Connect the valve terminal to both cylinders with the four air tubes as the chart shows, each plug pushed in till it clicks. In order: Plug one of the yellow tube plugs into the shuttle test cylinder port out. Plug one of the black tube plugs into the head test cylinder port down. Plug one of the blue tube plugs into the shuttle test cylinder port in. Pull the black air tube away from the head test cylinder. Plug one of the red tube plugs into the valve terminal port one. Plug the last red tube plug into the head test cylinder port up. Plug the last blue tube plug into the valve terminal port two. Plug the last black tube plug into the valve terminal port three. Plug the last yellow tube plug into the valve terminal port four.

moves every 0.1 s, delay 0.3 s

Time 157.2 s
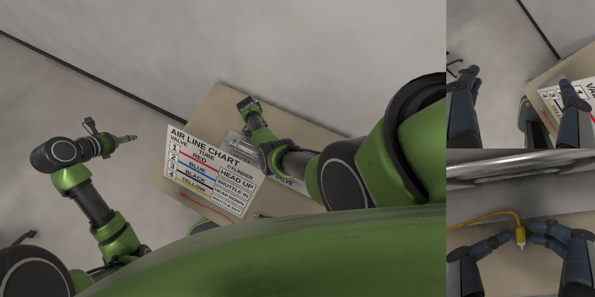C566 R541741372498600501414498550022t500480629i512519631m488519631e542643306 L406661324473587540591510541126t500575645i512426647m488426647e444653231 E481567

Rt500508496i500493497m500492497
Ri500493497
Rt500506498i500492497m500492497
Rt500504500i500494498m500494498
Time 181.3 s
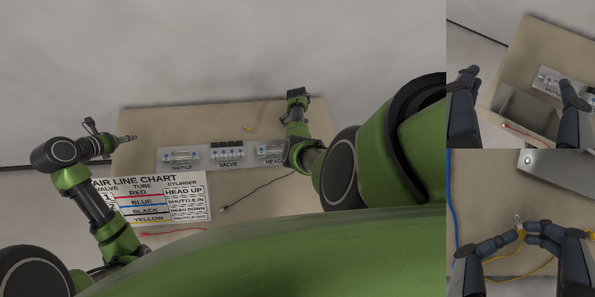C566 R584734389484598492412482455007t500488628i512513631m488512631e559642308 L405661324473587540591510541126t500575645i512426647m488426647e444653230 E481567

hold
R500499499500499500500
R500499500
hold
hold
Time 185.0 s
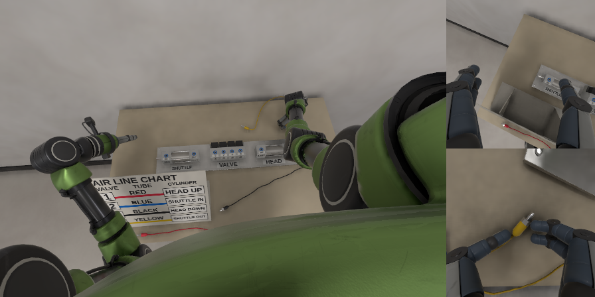C566 R584740390485599492414483452028t500477629i512523631m488522631e561639313 L406661324473587540591510541126t500575645i512426647m488426647e444653231 E481567

R499492498t500493501i500503500m500504500
R499488499t500492500i500504499m500505499
R500485499t500499500i500501500m500501500
R500483499t500503500
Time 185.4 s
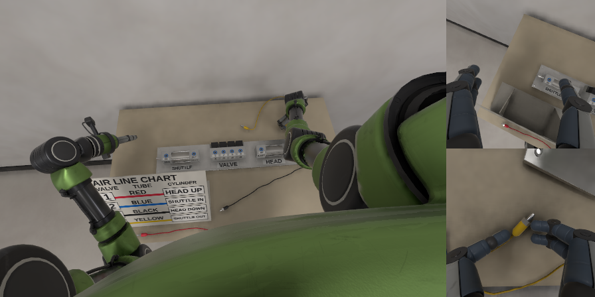C566 R584740390485599492413483453032t500475630i512523631m488523631e561639313 L406661324473587540591510541126t500575645i512426647m488426647e444653231 E481567

R500481499t500505499i500496500m500496500
R500480499t500506500i500495500m500495500
R497480498500499499500t500502499i500499499m500499499
R485481498500494499500t500504498i500498499m500498499
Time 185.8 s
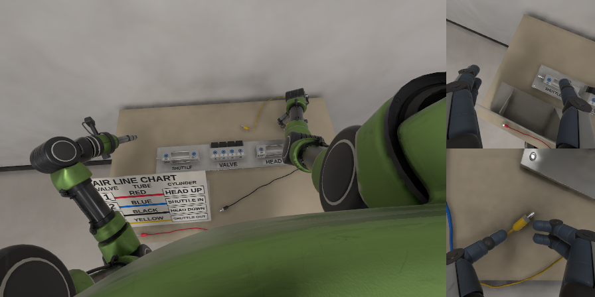C566 R584736390485599492413483453036t500472630i512525631m488525631e560641310 L405661324473587540591510541126t500575645i512426647m488426647e444653230 E481567

R470484497500488499500t500501500m500499500
R453489496501483499500t500504498i500496499m500497499
R440494494501480499500t500506498i500495499m500495499
R433498492502479499500t500501500i500500501m500499500
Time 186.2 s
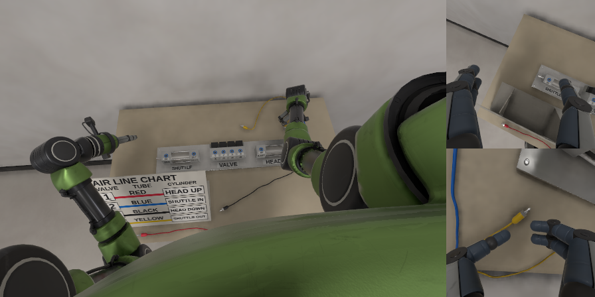C566 R581730389486599491415484449028t500477629i512522630m488522630e557644305 L405661324472587540591510541126t500575645i512426647m488426647e444653230 E481567

R430500491502479499500t500499502m500501501
R430501490502479499500t500497502
R431501490501479499500
R436503490501480499500
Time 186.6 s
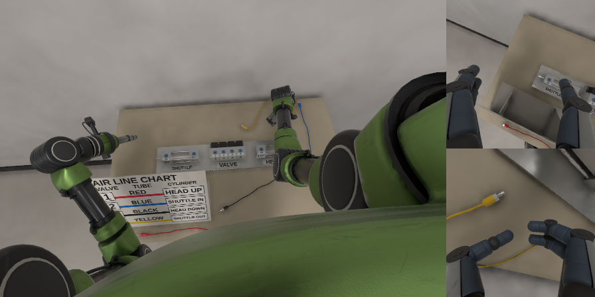C566 R562728388490599490428486432023t500480628i512520630m488519630e551647298 L406661324473587540591510541126t500575645i512426647m488426647e444653231 E481567

R443504491501482500500
R456507492501485500500
R469508494501488500500
R483507496501492500500
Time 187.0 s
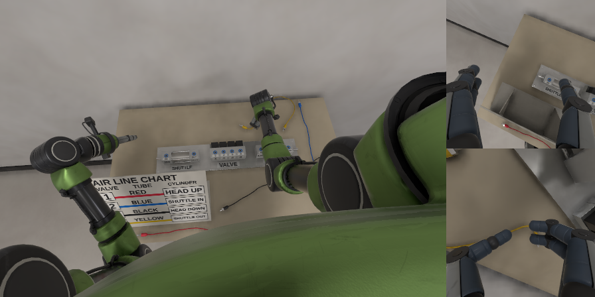C566 R541729385494599489445488418025t500478629i512521631m488521630e546648294 L406661324473587540591510541126t500575645i512426647m488426647e444653231 E481567

R492504498
hold
hold
hold
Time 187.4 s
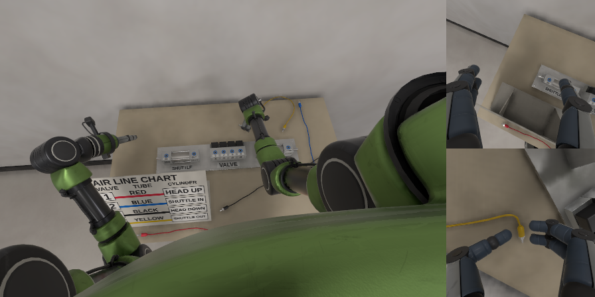C566 R534732384496599490454489412025t500478629i512521631m488521630e544648293 L406661324473587540591510541126t500575645i512426647m488426647e445653231 E481567

hold
hold
hold
R491505502500499501500
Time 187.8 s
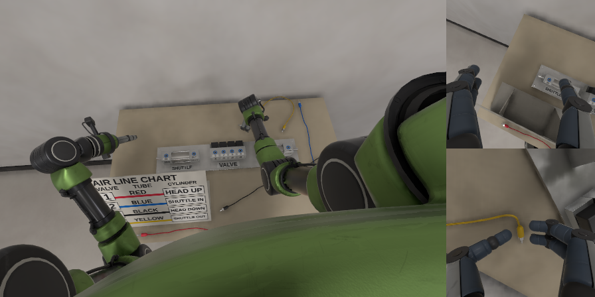C566 R533732384496599490454489412025t500478629i512521631m488521630e544648293 L406661324473587540591510541126t500575645i512426647m488426647e444653231 E481567

R484511506501497501500
R483514506
R489515504
R496515501
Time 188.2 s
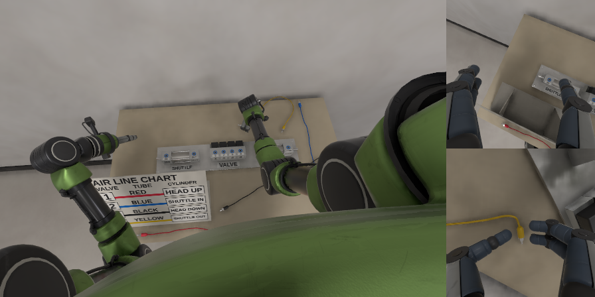C566 R532732384495599490455489412025t500478629i512521631m488521630e544648293 L406661324473587540591510541126t500575645i512426647m488426647e444653231 E481567

R499515499
R500513498
R500510499t500504500i500496500m500496500
R500507499t500502500i500499500m500499500
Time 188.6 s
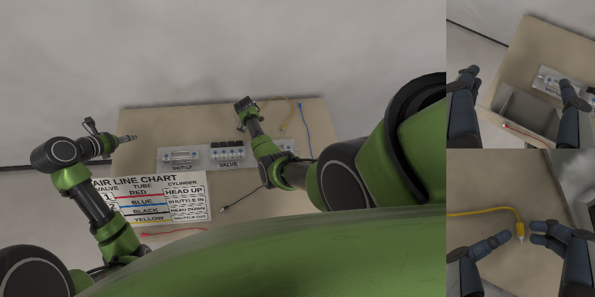C566 R529737386495599490457489411025t500478629i512521631m488521630e542647297 L406661324473587540591510541126t500575645i512426647m488426647e445653230 E481567

R500505500t500504498i500497498m500497499
Rt500505500i500495500m500495500
R501502499
Ri500496501m500496501
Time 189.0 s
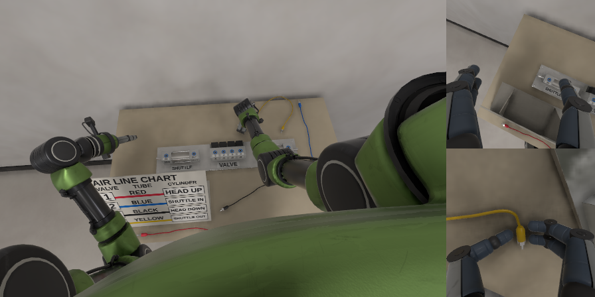C566 R528741386495599490457489411021t500481629i512519630m488519630e542646299 L406661324473587540591510541126t500575645i512426647m488426647e444653231 E481567

Rt500504501i500495500m500495500
Rt500504501i500495500m500495500
Rt500499501i500495500m500500499
Rt500501500i500499499m500499499
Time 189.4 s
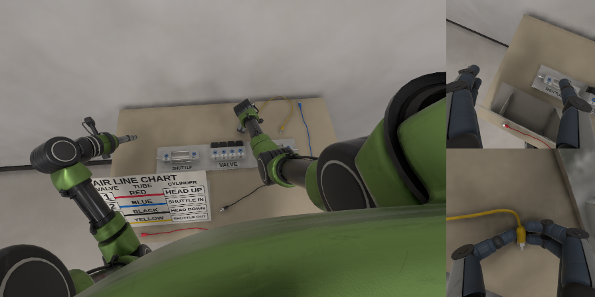C566 R529741386495599491457489410011t500486629i512514631m488514631e542646300 L406661324473587540591510541126t500575645i512426647m488426647e445653231 E481567

R500502498t500503498i500498498m500496498
Rt500506496i500496497m500494497
Rt500507496i500495497m500494497
hold
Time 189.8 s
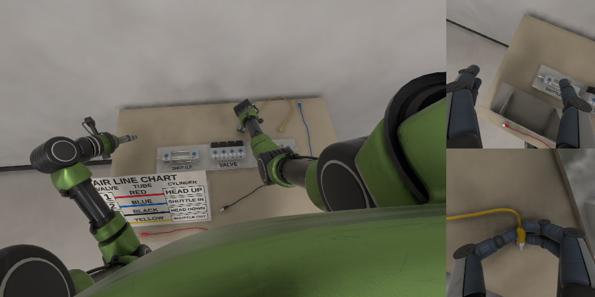C566 R529741386495599491457489410008t500487629i512511631m488513631e542646300 L406661324473587540591510541126t500575645i512426647m488426647e445653231 E481567

hold
R500498498
R500495498
R500488498
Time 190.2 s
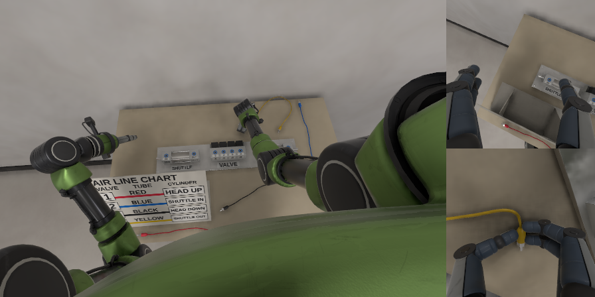C566 R529742386495599491457489410006t500488628i512511630m488512630e541646300 L406661324473587540591510541126t500575645i512426647m488426647e444653231 E481567

R500480499t500503499i500497499m500496499
R499478498497503502500
R497479498494508505500
R495482496490513507500t500504498
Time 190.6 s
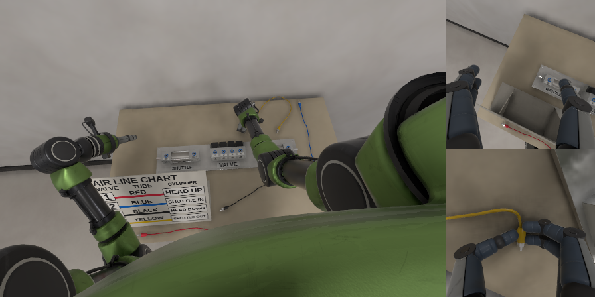C566 R529740386495599490457489411006t500488628i512511630m488512630e542646299 L406661324473587540591510541126t500575645i512426647m488426647e444653230 E481567

R492483495488516509500
R489483493487517510500
R487483491486518511500
R485484490486518511500
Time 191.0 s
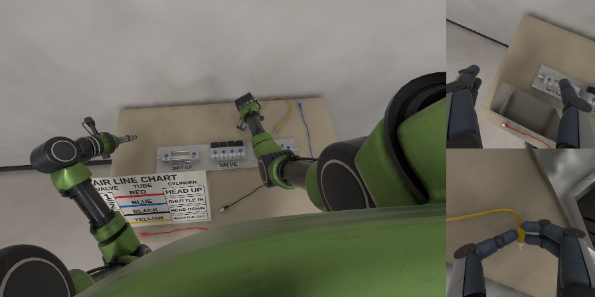C566 R527734385489598485450481415007t500488628i512511630m488512631e542647298 L406661324473587540591510541126t500575645i512426647m488426647e444653231 E481567

R484483490486518511500
R483484488486518511500
R483484488485518511500
R482485488485518511500
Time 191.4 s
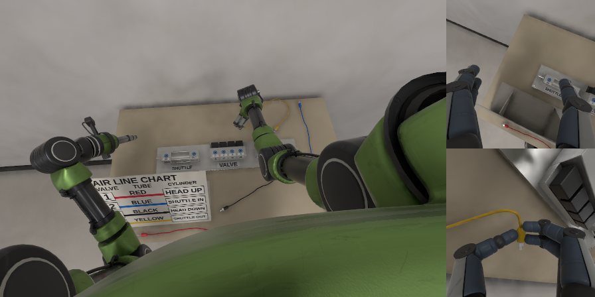C566 R523729382474593474438464430007t500488628i512511630m488512631e542645302 L406661324473587540591510541126t500575645i512426647m488426647e444653230 E481567

R482485487485518511500m500496498
R481485487485518511500
R481485486486518511500
R481485487486518511500
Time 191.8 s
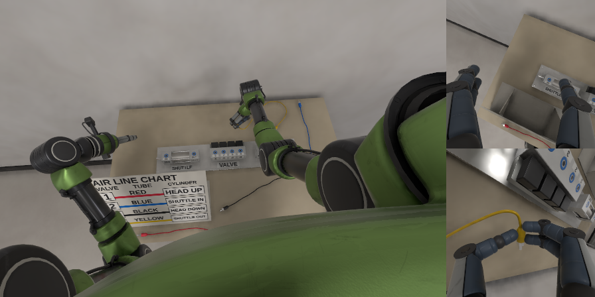C566 R517724379458584467432446450007t500488628i512511630m488512631e543643306 L406661324473587540591510541126t500575645i512426647m488426647e444653230 E481567

R481486486485518511500
R481486486485518511500
R481486486485518511500
R480486486485518511500
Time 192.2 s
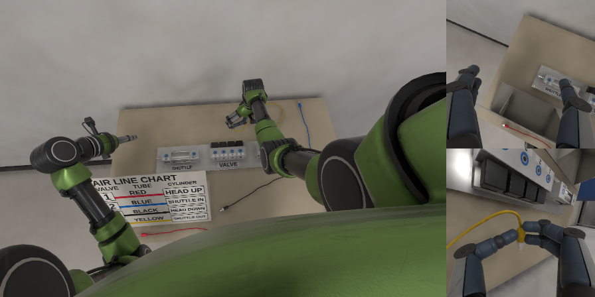C566 R510719374441573465431432474007t500488628i512511630m488512631e543643306 L406661324473587540591510541126t500575645i512426647m488426647e444653230 E481567

R480487486485517511500
R480487486485517511500
R481488486485517511500
R481489485485518511500
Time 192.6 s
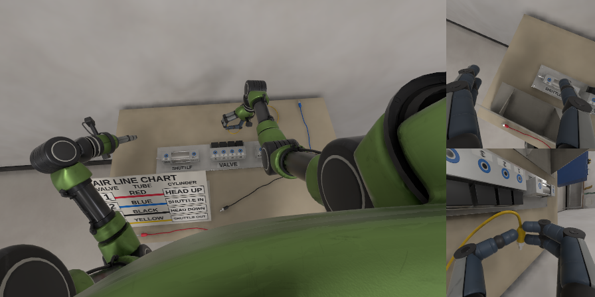C566 R504715370427560468437422499006t500488628i512511630m488512631e544643306 L406661324473587540591510541126t500575645i512426647m488426647e444653230 E481567

R481489485485518511500
R481491485485518511500
R481492485485517512500
R481493484485517512500
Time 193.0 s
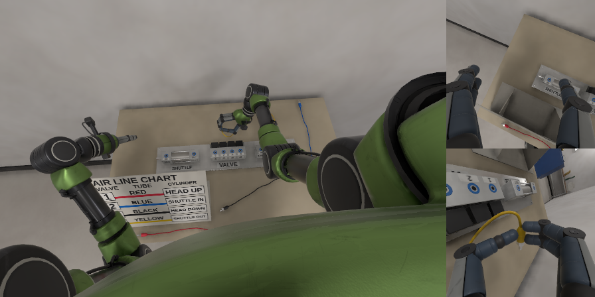C566 R497711366415546474448417523006t500488628i512511630m488512631e545645303 L406661324473587540591510541126t500575645i512426647m488426647e444653230 E481567

R481494483485517512500i500496498
R481495483485517511500
R481497483485517511500
R481498483485517511500
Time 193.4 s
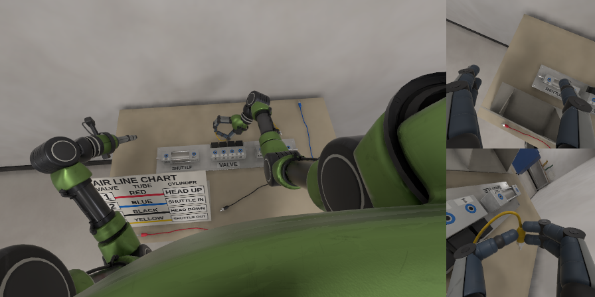C566 R491708362406532485465418545006t500488628i512511630m488512631e546647298 L406661324473587540591510541126t500575645i512426647m488426647e444653230 E481567

R481499483485518512500
R482500483484518512500
R482501483485518512500t500505498m500495498
R482501483485517511500
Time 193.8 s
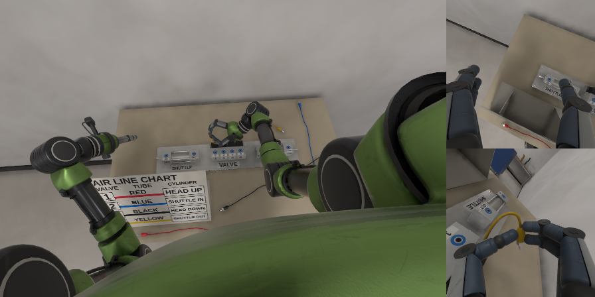C566 R484707358402519499484424563006t500488628i512511630m488512631e546649291 L406661324473587540591510541126t500575645i512426647m488426647e444653231 E481567

R482501482485517511500m500496498
R483501483484517511500
R484502483484517512500t500505497m500495497
R484503484484517512500t500506496i500495497
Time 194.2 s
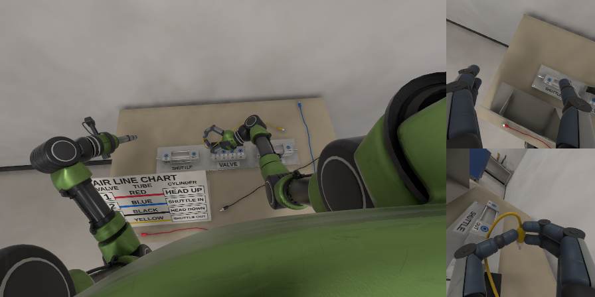C566 R478707353402508515506435575006t500488628i512511630m488512631e547651283 L406661324473587540591510541126t500575645i512426647m488426647e444653231 E481567

R484504484485517511500i500494497m500494497
R485505486485517511500t500506497
R486506486484516511500
R487508487484516512500
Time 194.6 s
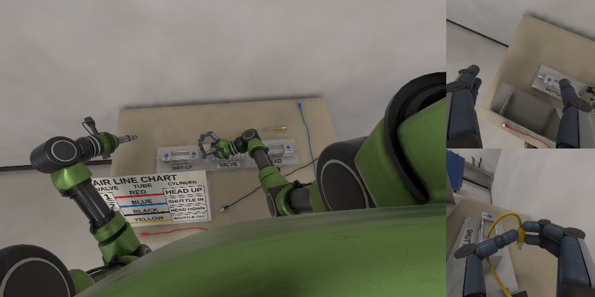C566 R473708349405500533528451582005t500489628i512511630m488512630e547652275 L406661325473587540591510541126t500575645i512426647m488426647e444653231 E481567

R488509489484515512500
R490511491484514511500
R492511493486513510500i500495497
R494510495488511509500t500504498i500496498m500496498
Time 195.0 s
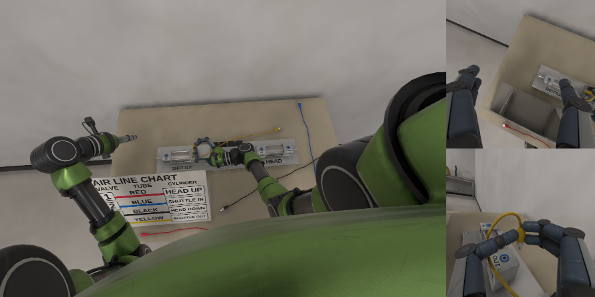C566 R468710345414496551550472582005t500489628i512511631m488512631e549653268 L406661325473587540591510541126t500575645i512426647m488426647e444653231 E481567

R496509495490509507500
R498506497493506505500
hold
hold
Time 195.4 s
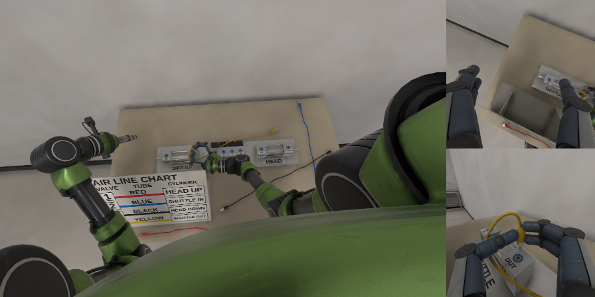C566 R466713344421496561561488578005t500489628i512511631m488512631e548653268 L406661325473587540591510541126t500575645i512426647m488426647e444653231 E481567

hold
hold
hold
hold
hold
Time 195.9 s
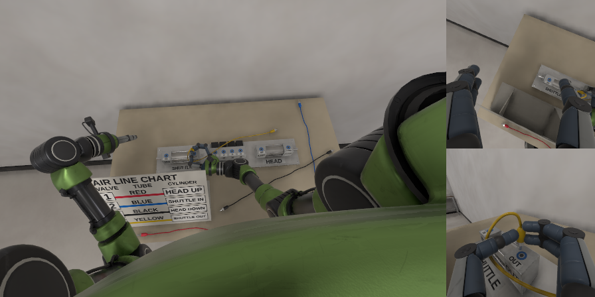C566 R466714343424496565565494576005t500489628i512511631m488512631e548653268 L406661325473587540591510541126t500575645i512426647m488426647e444653231 E481567

R501500499
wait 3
R501500499501500499500t500505497i500495497m500494497
R502502498503500497500t500509495i500492496m500492496
R503504498504500495500i500492495
R502505498504500495500
R502505499m500491495
R501506499
R500506499
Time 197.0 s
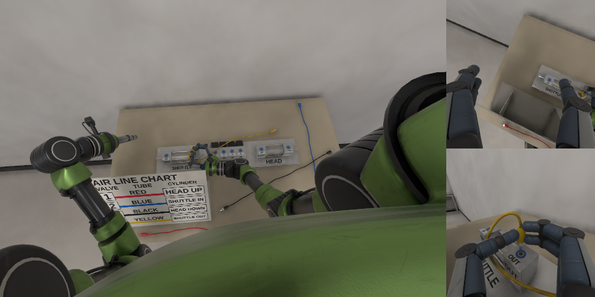C566 R466715343424497565565490576004t500490628i512511631m488512631e548653268 L406661325473587540591510541126t500575645i512426647m488426647e444653231 E481567

R500507499
R500506499
R501506499
R501506499t500509495i500491495
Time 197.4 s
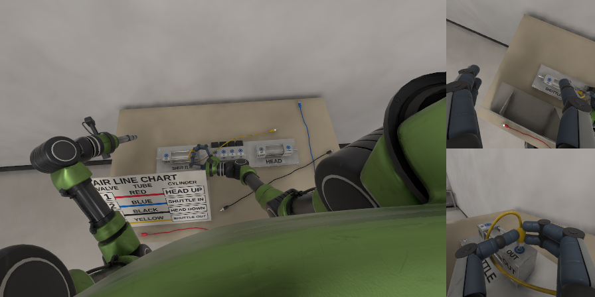C566 R466717343424497565564487575004t500490628i512511631m488512631e548653269 L406661325473587540591510541126t500575645i512426647m488426647e444653231 E481567

R501507499t500511493i500490494m500490494
R501507499t500512492i500489493m500488493
R501508499t500512492i500488493
R501508498
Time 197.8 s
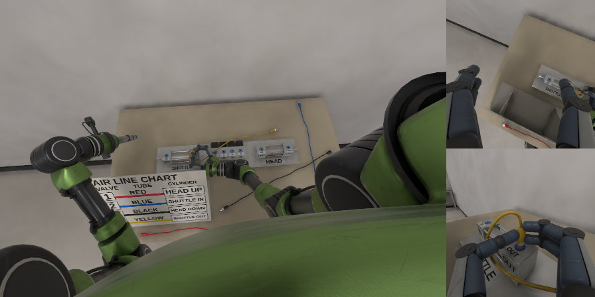C566 R466719343424497564564487576004t500490627i512511631m488511631e547653271 L406661325473587540591510541126t500575645i512426647m488426647e444653231 E481567

hold
hold
hold
hold
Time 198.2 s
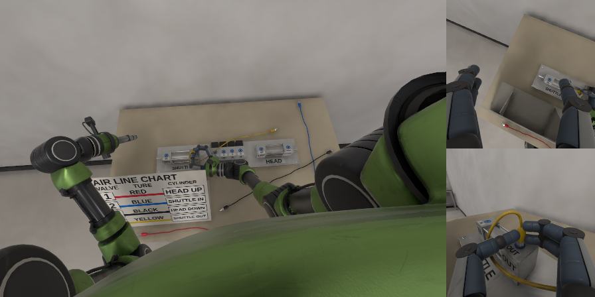C566 R466720344424497564564487575003t500491627i512511631m488512631e545652274 L405661325473587540591510541126t500575645i512426647m488426647e444653232 E481567

R502503498
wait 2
R502500498
R502498498
R502497498
hold
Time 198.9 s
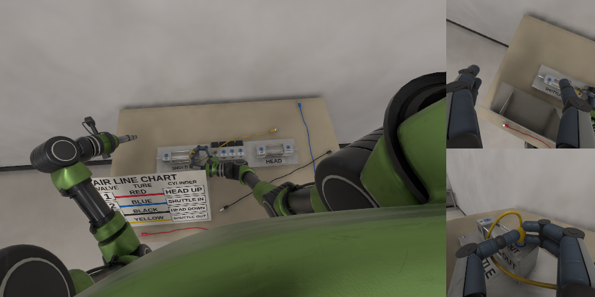C566 R466721344424497564564487575003t500491627i512511631m488512631e545652274 L405661325473587540591510541126t500575645i512426647m488426647e444653231 E481567

hold
hold
hold
hold
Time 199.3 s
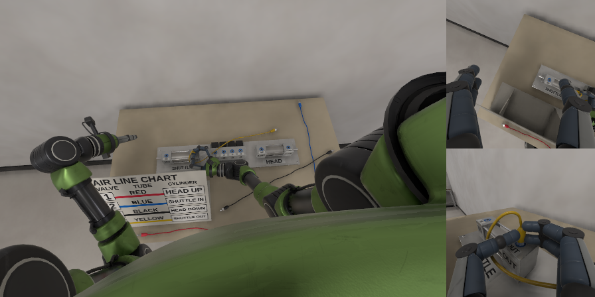C566 R466720343424498565564487576003t500491627i512511631m488512631e546652272 L406661325473587540591510541126t500575645i512426647m488426647e445653231 E481567

hold
hold
hold
hold
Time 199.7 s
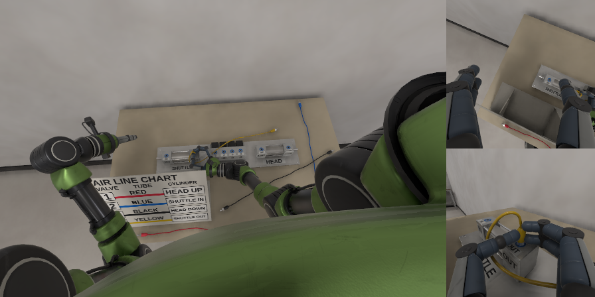C566 R466720343424498565564487575003t500491627i512510631m488512631e546653272 L406661324473587540591510541126t500575645i512426647m488426647e445653231 E481567

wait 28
R501499499
hold
hold
hold
hold
hold
hold
hold
hold
Rt500506496i500493495m500492495
R502498499t500496500i500502498m500501498
Rt500489502i500509499m500507499
Rt500488503i500510500m500509500
hold
Rm500504501
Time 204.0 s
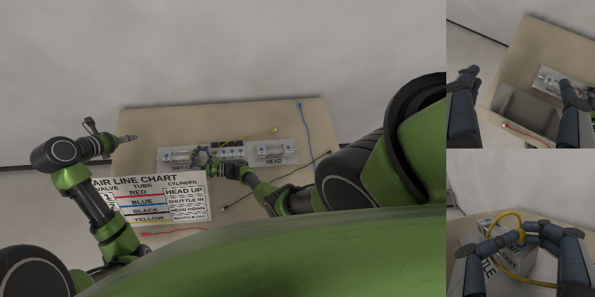C566 R466720343424497565564487575006t500489627i512511630m488512630e546652272 L406661325473587540591510541126t500575645i512426647m488426647e445653231 E481567

Rt500497501i500501500m500501500
R501500499
R503499496t500499501
R507498494
R511494490499500499500
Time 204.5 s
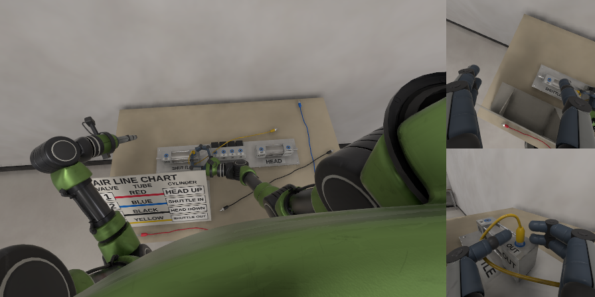C566 R466720343424498565564487576025t500478630i512520631m488520631e546652272 L406661325473587540591510541126t500575645i512426647m488426647e444653231 E481567

R513489488497500497500t500501500
R512477488494500493500
R510464491490500489500t500501499
R507453493488500486500t500501499
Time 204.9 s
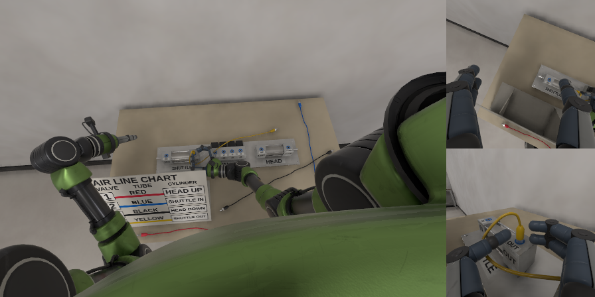C566 R468719341424498564564487576026t500477630i512520631m488520630e548653269 L406661325473587540591510541126t500575645i512426647m488426647e444653231 E481567

R506448496488500484500
R509453502492499483500
R514461508496496483500
R522472516500494481500
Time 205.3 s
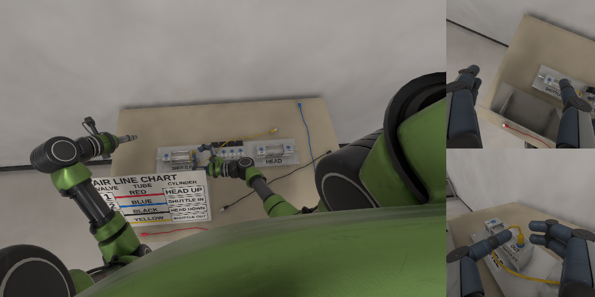C566 R471708338424517563562487578024t500479629i512520631m488520630e557651251 L405661325473587540591510541126t500575645i512426647m488426647e444653231 E481567

R530480521501492479500
R539487524502492477500
R548494525501491477500
R557501523501492477500
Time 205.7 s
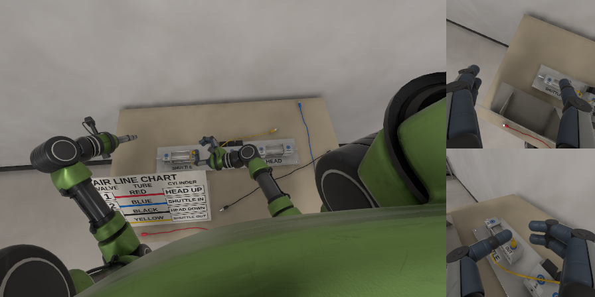C566 R477697342426534558554478581024t500479629i512520631m488520630e557650246 L405661325473587540591510541126t500575645i512426647m488426647e444653231 E481567

R564506520502492479500
R568511515502493480500
R570514511502494482500
R570517508502495483500
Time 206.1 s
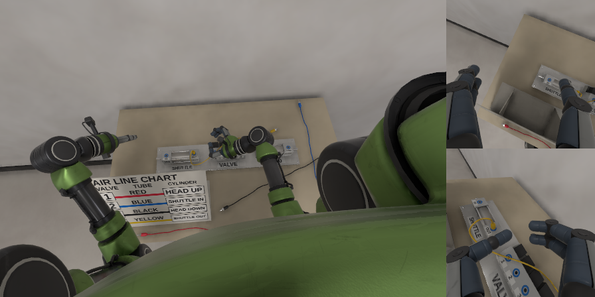C566 R493697349431550552539465585024t500479629i512520631m488520630e552651250 L406661325473587540591510541126t500575645i512426647m488426647e444653231 E481567

R570519506502495484500
R570520505502495484500
R569521504502495484500
R569520503502495485500
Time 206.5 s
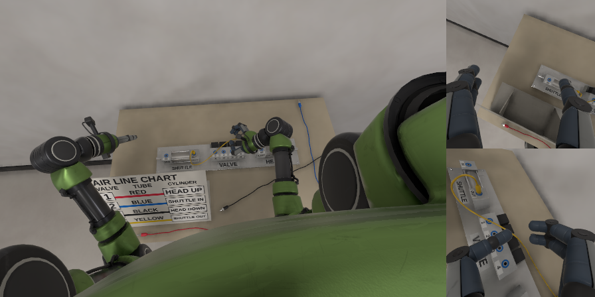C566 R512701352438560550528457586024t500479629i512520631m488520630e549652253 L405661325473587540591510541126t500575645i512426647m488426647e444653231 E481567

R569519502502495485500
R570519501501495485500
R570518501501495485500
R570516500500494486500
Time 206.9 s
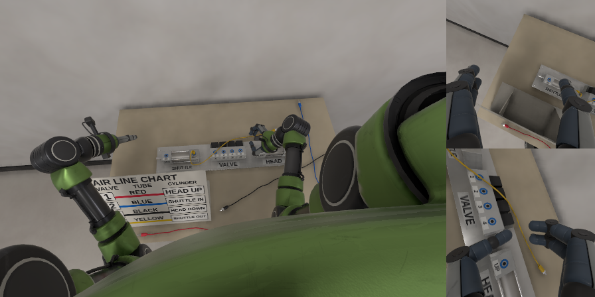C566 R537709354447569548514451586024t500479629i512520631m488520630e548653259 L405661325473587540591510541126t500575645i512426647m488426647e444653231 E481567

R570514499499494486500
R571512499497494486500
R572510498496493486500
R572509498495493487500
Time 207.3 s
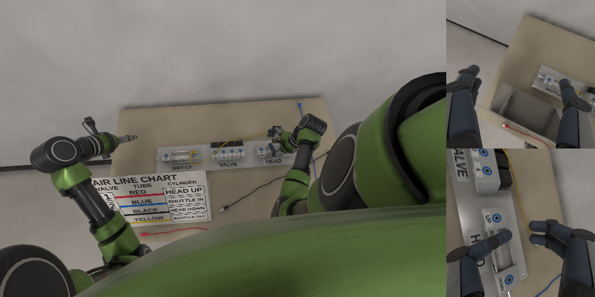C566 R557714354454576547503449586024t500479629i512520631m488520630e549653264 L405661325473587540591510541126t500575645i512426647m488426647e444653231 E481567

R571509497495493487500
R571509497494492487500
R571511496494492487500
R570512496493492487500
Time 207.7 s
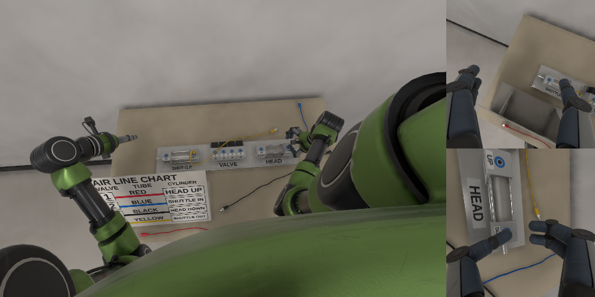C566 R582717354464584540489454588024t500479629i512520631m488520630e555652275 L405661325473587540591510541126t500575645i512426647m488426647e444653231 E481567

R570514495493492487500
R569516495492491486500
R568518495492490486500
R562519495492490486500
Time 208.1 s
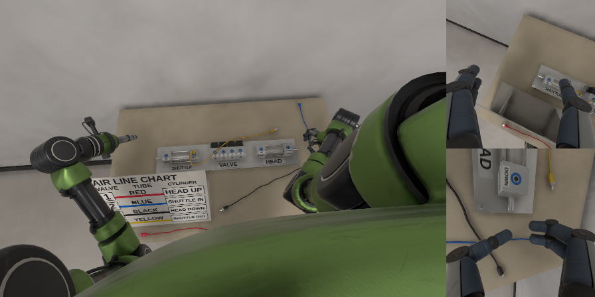C566 R605721353473591531476462590024t500479629i512520631m488520630e563650284 L405661325473587540591510541126t500575645i512426647m488426647e444653231 E481567

R555520495493490487500
R541519496494491488500
R529517496495493490500
R515512497496495493500
